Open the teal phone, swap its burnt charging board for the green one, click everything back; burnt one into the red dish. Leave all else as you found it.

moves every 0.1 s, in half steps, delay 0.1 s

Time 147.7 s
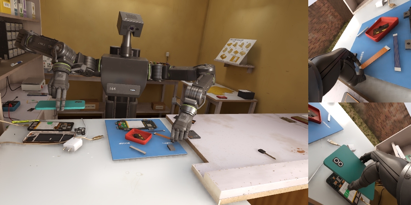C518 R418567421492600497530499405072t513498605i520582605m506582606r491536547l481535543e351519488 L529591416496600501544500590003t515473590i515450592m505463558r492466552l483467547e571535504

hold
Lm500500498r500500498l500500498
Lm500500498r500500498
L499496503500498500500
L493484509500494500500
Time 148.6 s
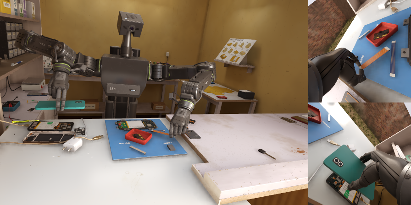C518 R418567421492600497530499405072t513498605i520582605m506582606r491536547l481535543e351519488 L526586419496600501537500593004t515473590i515450592m505462553r492466548l482466544e571531505

L435476567500456500500r499499499l500499499
L426482572500454500500
L423488576500454500500e475456493
L424496578501454502500e470460485
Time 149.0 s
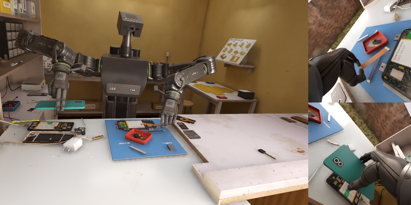C518 R418567421492600497530499405072t513498605i520582605m506582606r491536547l481535543e351519488 L513582432497600500509501600004t515473590i515450592m505462553r491465547l482465543e569522508

L427502574501454502500
L434508569501454502500
L441516560500456500500
L453522548500462500500
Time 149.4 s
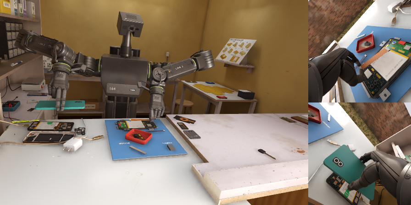C518 R418567421492600497530499405072t513498605i520582605m506582606r491536547l481535543e352519488 L502584443496600499483501598004t515473590i515450592m505462553r491465547l482465543e563517503

L465526536500470500500
L481520521
hold
hold
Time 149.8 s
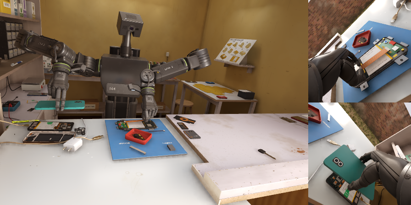C518 R418567421493600497530499405072t513498605i520582605m506582606r491536547l481535543e352519488 L497587447497600498470501595004t515473590i515450592m505462553r491465547l482465543e558516498

hold
hold
L500506504
L500512504
L500512504
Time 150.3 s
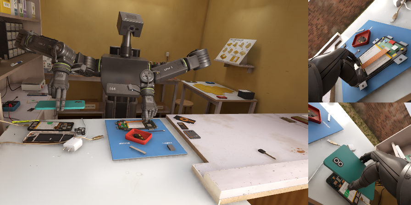C518 R418567421493600497530499405072t513498605i520582605m506582606r491536547l481535543e351519488 L497588448497600498470501595004t515473590i515450592m505462553r491465547l482465543e558517498

L501508502
L501504502
Rt503535498i498482501 Lt500494497i501505497r500499500
Lt500498499i500502499r500499500
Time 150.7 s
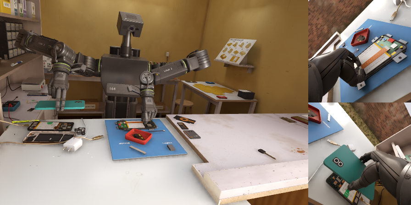C518 R418567421492600497530499405072t513498605i520582605m506582606r491536547l481535543e351519488 L497589448497600498470501595004t515473590i515450592m505462553r491465547l482465543e558518497

Lt500501500i500499500r500501500
Lt500502500r500501500
Lt500503500i500497500
Li500496500m500500501r500500501l500500501
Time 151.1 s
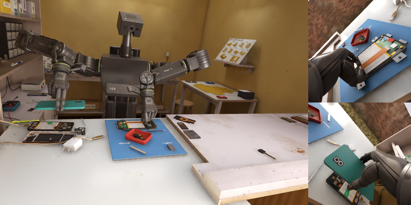C518 R418567421493600497530499405072t515498605i519582605m505582606r491536547l481535543e351519488 L497589448497600498470501595006t515474590i515449592m505462553r491465547l482465543e558518497

Rt500535498 Lt500501500m500501505r500501503l501502502
Lm500502506r500501506l500502504
Lm500501506l500501503
Lm500500505l500500502
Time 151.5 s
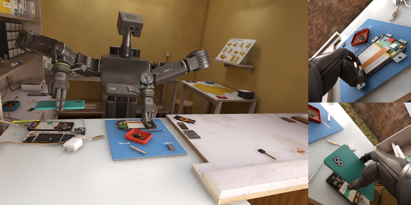C518 R418567421493600497530499405072t514498605i519582605m505582606r491536547l481535543e351519488 L497589448497600498470501595007t515475590i515446592m505464558r492466552l482467546e558518497

Lr500500502l501500501
Lm500500503r500500502l501500501
Ll500500501
Lm500500501r500500502l500500501
Ll500500501
Rt499535498 L499496503502500499500l500500501
L499492503502500495500l500500501e488486497
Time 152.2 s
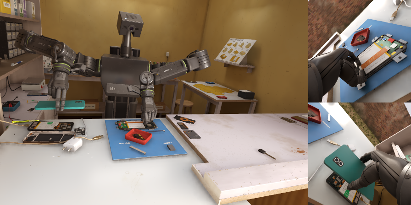C518 R418567421493600497530499405072t514498605i519582605m505582606r491536547l481535543e351519488 L497589448497600498470501595008t515475590i515446592m505464562r492466555l482467548e557518497

L488490498503502492500t500495500i500505500l500500502e472476490
L469490494e451466482
L452494490t500496500i500505500e439468474
L447498488i501505500e440480471
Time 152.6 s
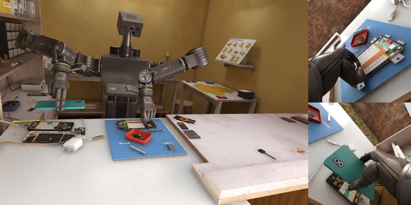C518 R418567421492600497530499405072t512498605i519582605m505583606r491536547l481535543e352519488 L494588447500600500471500596002t515471590i515450592m505464562r492466556l482467550e551513495

L457504490i501505500
L476508495t500498500i501505500
L491510499t500497500i500505499
L498510501t500496500
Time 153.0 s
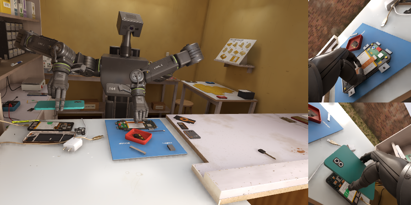C518 R418567421493600497530499405072t512498605i519582605m505583606r491536547l481535543e351519488 L487589445500600500471500596000t515470590i516455592m505464562r492466556l482467550e545512492

Rt502535498 L501510502t500496500i500502500
L502512504t500496500
L502514504t500496500
Lt500496500
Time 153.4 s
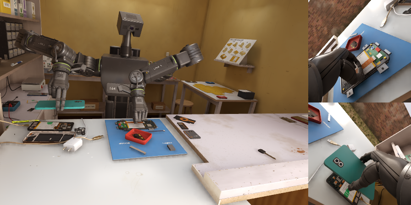C518 R418567421493600497530499405072t512498605i519582605m505583606r491536547l481535543e352519488 L487589445500600500471500596000t514467590i516457591m505464562r492466556l482467550e545513491

Lt500499499i500502499l501500499
Lt501497498i501504498m500500498r500500498l501500498
Lt501495497i501506497m500500497
Lr500500497l501500498
Lm500500497l501500498
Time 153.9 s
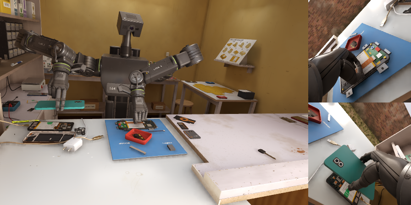C518 R418567421492600497530499405072t512498605i519582605m505583606r491536547l481535543e352519488 L487590445500600499471500596000t514466589i516457590m505464560r492466553l483467548e545513491

Rt503535498 Lm500500497r500500498
L502508504r500500498l500500498
L501502502m500500497r500500498l500500498
L503494501
L513480499500498500500t501498499i501502500m500501500l501500500
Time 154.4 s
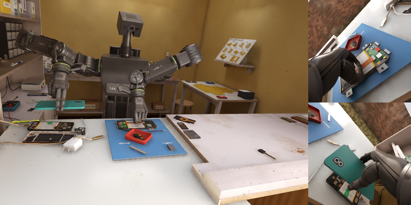C518 R418567421493600497530499405072t513498605i519582605m505582606r491536547l481535543e352519488 L487590445500600500471500596000t514466589i516457590m505464557r492466551l483467546e545513491

L528466495500496500500t500502500i499496501m500501503r500500503l500500501
L555460487499494503500t500505501i499492501m500500506l500500504
L582464478499492503500t500505501e561496546
L601474473499492503500m500499503r500500502e567504550
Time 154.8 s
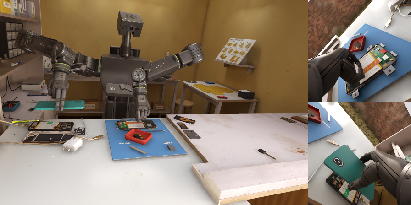C518 R418567421493600497530499405072t513498605i519582605m505582606r491536547l481535543e351519488 L493585443499600500468500595000t514469590i516453591m505464560r492467553l482467548e551511496

L609486469499492503500m500500502e566512548
L605498471499492503500m500500501r500500501l500500501e562520543
L596508475499492503500r500500501e552526537
L577518481499494503500
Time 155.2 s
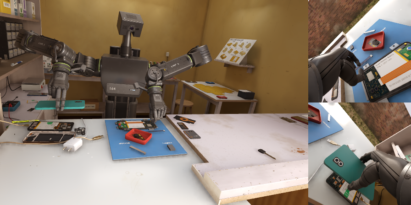C518 R418567421493600497530499405072t513498605i519582605m505582606r491536547l481535543e351519488 L510583438497600499464500593002t515471591i515450591m505464562r492467555l482467550e562514504

L555524487498494501500
L532518493498496501500e519526505
L514510498
hold
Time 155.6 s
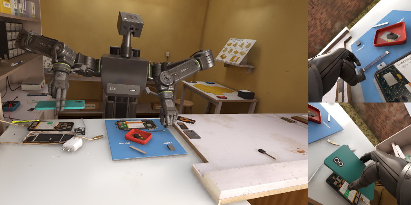C518 R418567421492600497530499405072t513498605i519582605m505582606r491536547l481535543e351519488 L519586435496600499461500592002t515472591i515450591m505464562r492467555l482467550e566518506

hold
hold
L499508503
Rt500535498i500482501 L499518503
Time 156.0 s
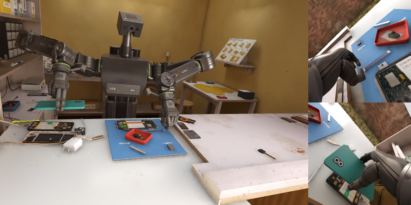C518 R418567421492600497530499405072t513498605i519582605m505582606r491536547l481535543e351519488 L519586435496600498461500592002t515472591i515450591m505464562r492467555l482467550e566519506

L499524503
L501522502
L502516504
L502510504
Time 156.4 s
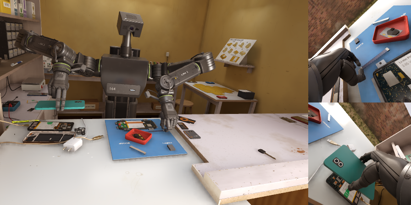C518 R418567421492600497530499405072t512498605i520582605m506583606r491536547l481535543e352519488 L519590435496600499461500592002t515472591i515450591m505464562r492467555l482467550e566520505

L499506503
hold
Rt503535498
Lt500497500i500502500
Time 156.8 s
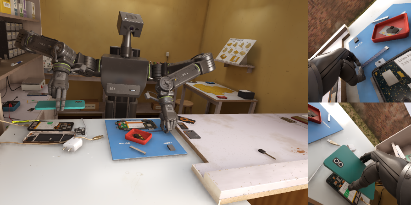C518 R418567421492600497530499405072t512498605i520582605m506583606r491536547l481535543e352519488 L519591435496600499461500592002t515472591i515450591m505464562r492467555l482467550e566521505

Lt500495500i500505500
hold
Lt500501500i500501500
Lt500498498i500502498
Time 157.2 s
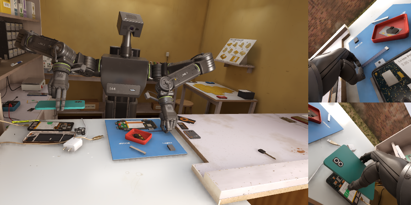C518 R418567421492600497530499405072t513498605i520582605m506582606r491536547l481535543e351519488 L519591435496600498461500592000t514469591i515452592m505464562r492467555l482467550e566521505

Lt501496497i501504497m500500498r500499498l500500498
Lm500500497r500500498
Lr500500497
Lt501495498i501505498m500500497l501500498
Lt501494497m500500497r500500498
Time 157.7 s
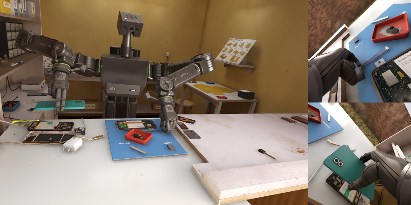C518 R418567421492600497530499405072t513498605i520582605m506582606r491536547l481535543e352519488 L519591435496600499461500592000t515469590i516452591m506464559r492467553l482467548e566521505

Li501506497r500500498l501500498
hold
Lt501493497m500500497r500500498l500500498
L497490503
L492470506r500500498l500500498
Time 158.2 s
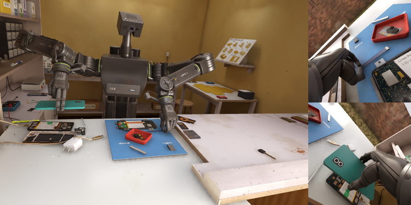C518 R418567421492600497530499405072t513498605i520582605m506582606r491536547l481535543e352519488 L519591435496600499461500592000t515469590i515452592m506464556r492467550l483467545e566521505

L471454512500502500500
L442448522500504500500i501507497m500499499r499499498l500499499e473464492
L417460530500506500500e458464477
L406482535500506500500e448470465
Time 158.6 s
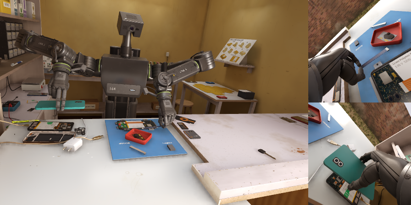C518 R418567421492600497530499405072t513498605i520582605m506582606r491536547l481535543e352519488 L513584437496600498463500593000t515469591i515452592m506463554r492466548l482466544e563516504

L414506532500506500500
L437526525m500499499r500499499l500499499
L461530516500504500500
hold
